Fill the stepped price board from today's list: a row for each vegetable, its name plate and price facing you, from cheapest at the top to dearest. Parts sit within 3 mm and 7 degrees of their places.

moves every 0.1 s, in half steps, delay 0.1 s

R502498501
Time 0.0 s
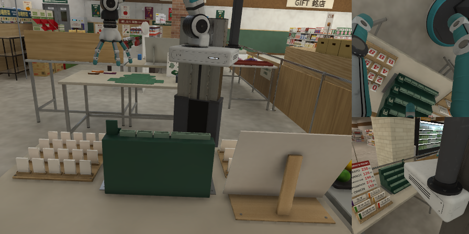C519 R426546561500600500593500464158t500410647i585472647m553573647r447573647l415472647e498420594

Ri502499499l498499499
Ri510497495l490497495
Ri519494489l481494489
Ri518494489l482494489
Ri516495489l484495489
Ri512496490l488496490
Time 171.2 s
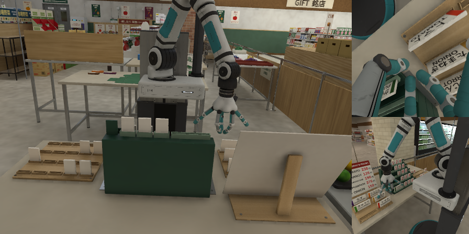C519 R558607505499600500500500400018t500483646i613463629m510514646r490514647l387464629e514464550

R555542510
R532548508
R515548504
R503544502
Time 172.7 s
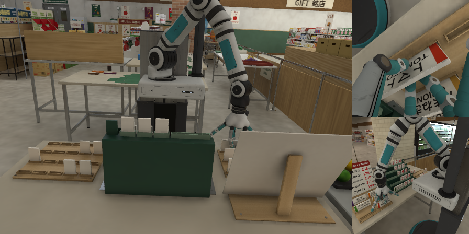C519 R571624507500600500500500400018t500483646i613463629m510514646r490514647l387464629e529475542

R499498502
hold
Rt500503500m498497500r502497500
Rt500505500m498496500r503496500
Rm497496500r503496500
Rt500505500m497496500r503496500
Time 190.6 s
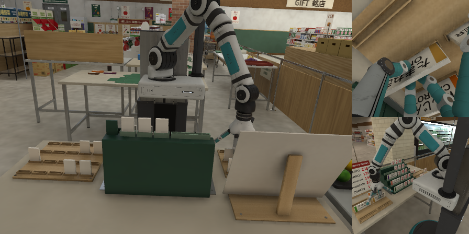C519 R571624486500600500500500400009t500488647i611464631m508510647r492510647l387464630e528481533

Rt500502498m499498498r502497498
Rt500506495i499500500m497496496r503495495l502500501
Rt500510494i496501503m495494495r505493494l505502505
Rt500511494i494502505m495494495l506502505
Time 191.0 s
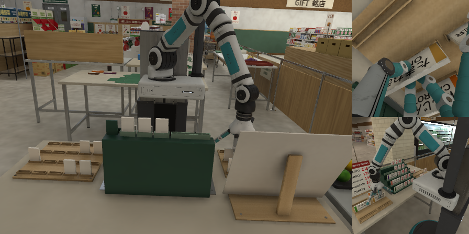C519 R571624486500600500500500400007t500489646i610464632m507509646r493509647l389464630e528481533

R499494502t500510495i494502504l506502505
R499474502t500509495i496501503r505493495l506502505
R497450500l506502505
R487426494l506502504
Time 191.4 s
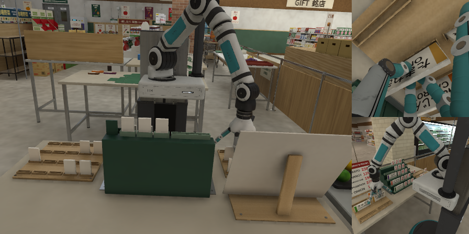C519 R571621486500600500500500400006t500490646i599468640m507509646r494509647l395466636e528480533

R474410487i501500499l506502504
R462404478
R453404469i501500499l505502503
R446408462
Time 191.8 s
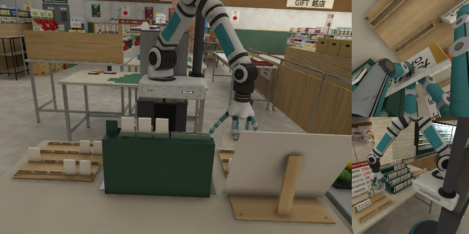C519 R565602482500600500500500400006t500490646i596469642m507509646r494509646l401468640e519471540

R440412460l505501503
R435416457l504501502
R430422453
R424434451
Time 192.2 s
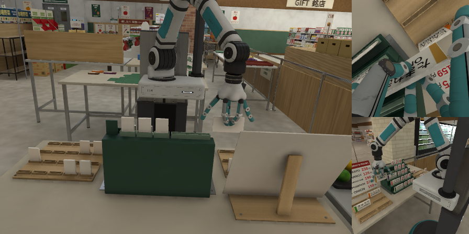C519 R552584473501600500500500400006t500490646i595469643m507509646r494509646l407470644e508465544

R417448447l502501501
R411468445
R408488446
R414506450
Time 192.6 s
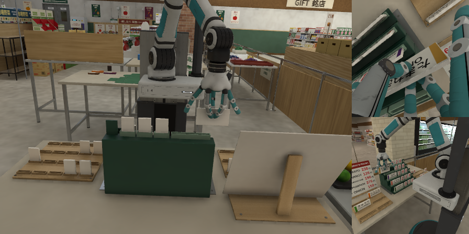C519 R534575461501600500500500400006t500490646i595469643m507509646r494509646l409470644e501463544

R423514455l502500500
R437514463
R450512473
R470516487
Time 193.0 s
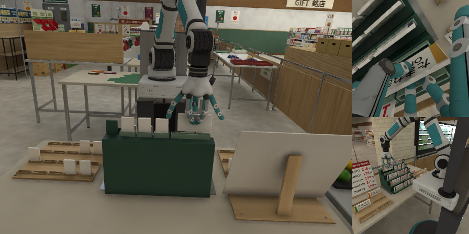C519 R519578451500600500500500400006t500490646i595469643m507509646r494509646l411471645e497465538

R487518494
R497512500
hold
R498498503
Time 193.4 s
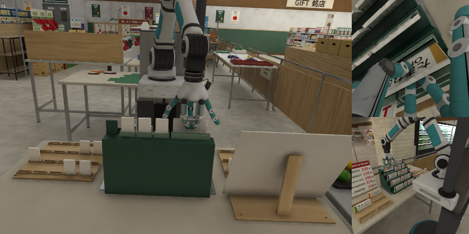C519 R517581450500600500500500400006t500490646i595469643m507509646r494509646l411471645e496467535

hold
R498498503
R498506503500498500500
R498516503
R498524503
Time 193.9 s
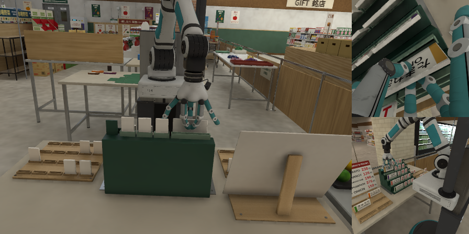C519 R517581450500600500500500400006t500490646i595469643m507509646r494509646l411471645e496467535

R498526503
R499524502
R499518502
R499508502
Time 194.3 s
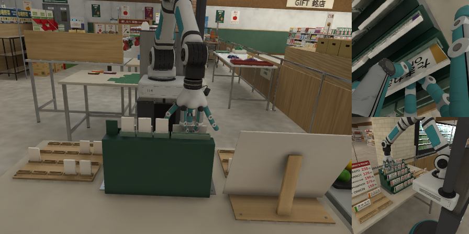C519 R517587450500600500501500400006t500490646i595469643m507509646r494509646l411471645e497468533

R498500503
Rm497493496r504492495
hold
Rt500507496i504499498m497495497r503494496
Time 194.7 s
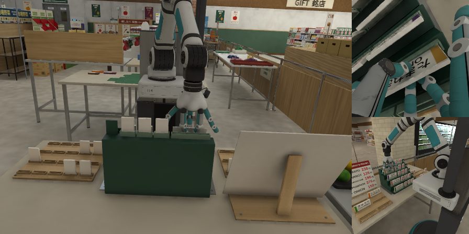C519 R517589450500600500501500400006t500490646i595469643m507509646r493509646l411471645e497469532

Rt500502499i501500499m499498499r501498499
Rt500499500i499500500m500501500r500501500
Ri499500501r500501500
Rt500499500i497501502m501501500r499501500
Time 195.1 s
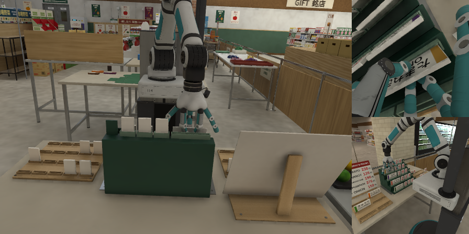C519 R517589450500600500501500400008t500488647i595469643m507510646r493510647l411471645e497469532

hold
Rt500496500i502499499m502503500r498503500l496499498
Rt500495500i504499498m502503500r498503500
Rt500497500i506498496l494498497
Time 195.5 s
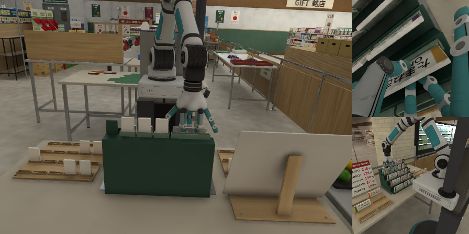C519 R517589450500600500501500400012t500486647i595469643m509512646r492512647l410470644e497469532

Rt500498500i510497493m501501500l489497494
R499494502i508497494l488496493
R499476502i512496490l486495490
R500454503l488496491
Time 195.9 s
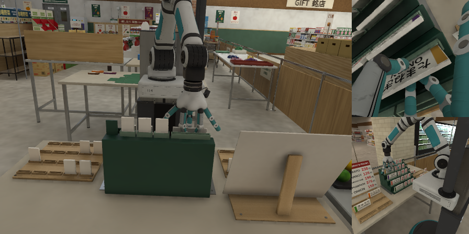C519 R517588450500600500501500400017t500483647i602467638m510513646r490513647l398467638e497469532

R503436505i507498494
R511432509i505498496l495499496
R523446513
R536466518i504499497l499500499
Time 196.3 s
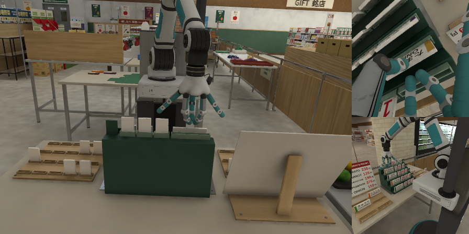C519 R519575451500600500501500400017t500483647i607465635m510513646r490514647l388464630e496465538

R555488528i504499496
R570506534i504499496
R579526539
R583540537
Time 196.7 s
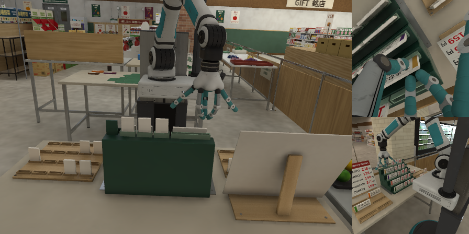C519 R532574457500600500500500400017t500483647i609465633m510513646r490514647l387464629e499464541

R583552530
R580560525
R576568517
R573572511
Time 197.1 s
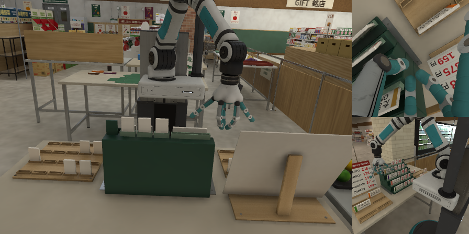C519 R550586463499600500500500400017t500483647i609465633m510513646r490514647l387463629e507467538

R568576510
R564578509
R556582506
R548582504
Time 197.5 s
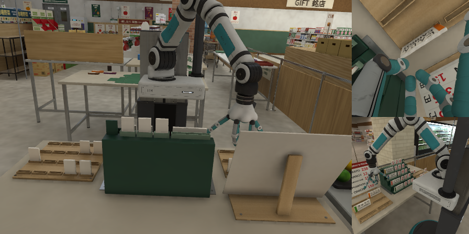C519 R565603464499600500500500400017t500483647i609465633m510513646r490514647l387463629e518476531

R532578505
R515568504498502499500
R503554502
R499538502
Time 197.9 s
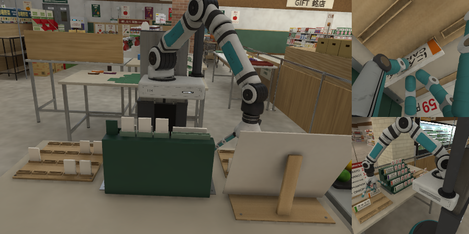C519 R571620465499600500500500400017t500483647i609465633m510513646r490514647l387463629e526486525

R499520502
hold
hold
hold
Rt500503500m498498501r502497500
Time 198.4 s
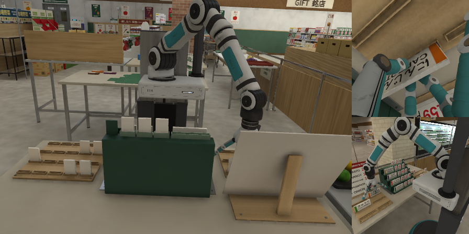C519 R571624465500600500500500400017t500483647i609465633m510513646r490514647l387463629e528489523

Rt500505500m498497501r503496500
Rt500505500m497497500r503495500
Rt500505500m496495500r503495500
Rt500505500m496495500r503495500
Rt500500499r501499499
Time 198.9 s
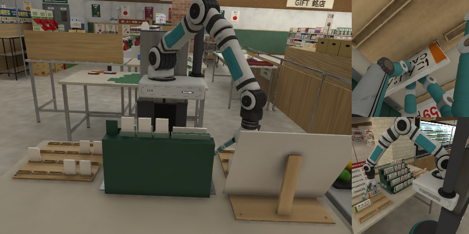C519 R571624465500600500500500400009t500488647i609465633m508510647r493510647l387463629e528489523

Rt500503498m498497497r503497497
Rt500507495i502499498m496495495r505494495l503501503
Rt500512494i499500501m495493494r507492494l506502505
Ri496501504r507492495
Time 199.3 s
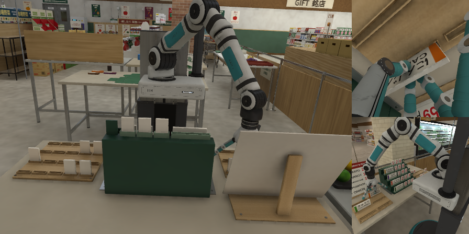C519 R571624465500600500500500400007t500488647i609465633m507509647r493509647l388464630e528489523

R498484503i494502505l506502505
R498464503i494502505m494493495r506491495l506502505
R497436500i495502504r506491494l506502505
R494414498l506502504
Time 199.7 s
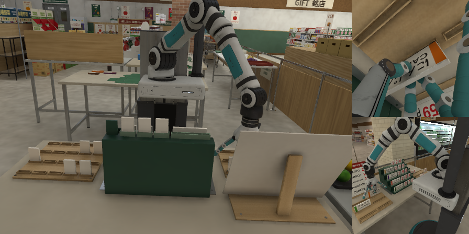C519 R571621465500600500500500400005t500489647i604466637m507509647r494509647l395466636e527487524

R488398496l506502504
R482392491l506502504
R474392485l507502504
R465394480
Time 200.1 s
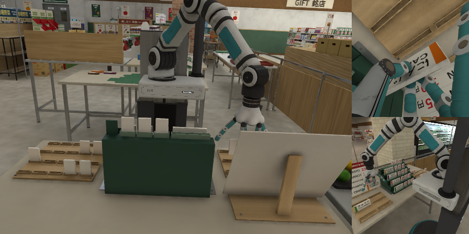C519 R569601463500600499500499400005t500489647i600467640m507509647r494508647l402468641e521478531

R455400473
R446406468i499500500l503501501
R439412465
R434418461r505491494l503501501
